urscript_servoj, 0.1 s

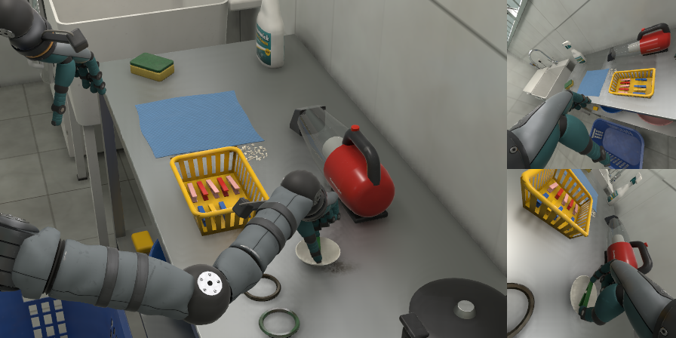R joints 48 54 -32 64 67 -58 -36, 564 -421 869, 11 -23 -97, 90 43 0, 34, tips 15 14 124, 15 80 125, 6 45 63, -10 43 56, -22 42 51. L joints 118 15 -85 96 -99 93 -100, 447 -28 1116, 0 0 -100, -100 0 0, 96, tips 15 12 123, 21 -106 124, 4 -106 125, -13 -107 122, -28 -104 102. Torso joints 698. Camera -525 -843 1820, 74 37 -56, 45 -89 0
servoj([0.8424, 0.9377, -0.5638, 1.1134, 1.1738, -1.0208, -0.6326]) # right
rq_move(165) # right
set_thumb([0.015, 0.014, 0.124]) # right
set_index([0.015, 0.080, 0.125]) # right
set_middle([0.006, 0.045, 0.063]) # right
set_ring([-0.010, 0.043, 0.056]) # right
set_little([-0.022, 0.042, 0.051]) # right
servoj([2.0597, 0.2652, -1.4871, 1.6740, -1.7193, 1.6277, -1.7432]) # left
rq_move(0) # left
set_thumb([0.015, 0.012, 0.123]) # left
set_index([0.021, -0.106, 0.124]) # left
set_middle([0.004, -0.106, 0.125]) # left
set_ring([-0.013, -0.107, 0.122]) # left
set_little([-0.028, -0.104, 0.102]) # left
set_torso([0.698])

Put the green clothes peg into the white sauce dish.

rq_move(167) # right
set_thumb([0.015, 0.013, 0.124]) # right
set_middle([0.006, 0.044, 0.063]) # right
set_ring([-0.010, 0.042, 0.056]) # right
set_little([-0.021, 0.041, 0.051]) # right
